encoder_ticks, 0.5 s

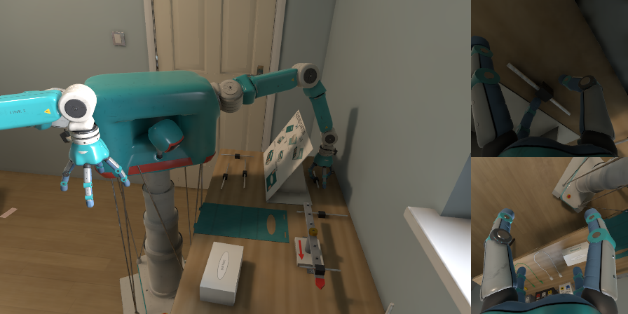R joints 90 66 -61 127 109 -95 4, 337 -199 332, -1 0 -100, 20 98 0, 126, tips 0 -73 123, 72 0 123, 0 72 123, -72 0 123. L joints 57 106 -133 85 -29 26 6, 117 716 26, -1 -1 -100, 44 90 -1, 44, tips 0 28 123, 96 0 109, 0 -30 123, -96 0 109. Torso joints 461. Base. Camera 1049 -148 780, -79 37 -49, 39 92 5
3068,2793,1350,3489,3293,963,2093,126,0,-73,123,72,0,123,0,72,123,-72,0,123,2695,3259,536,3013,1715,2342,2114,44,0,28,123,96,0,109,0,-30,123,-96,0,109,461,0,0,2048

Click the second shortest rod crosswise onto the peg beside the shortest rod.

3068,2793,1350,3489,3293,963,2093,126,0,-73,123,72,0,123,0,72,123,-72,0,123,2695,3259,536,3013,1715,2342,2114,26,0,18,123,96,0,109,0,-21,123,-96,0,108,461,0,0,2048
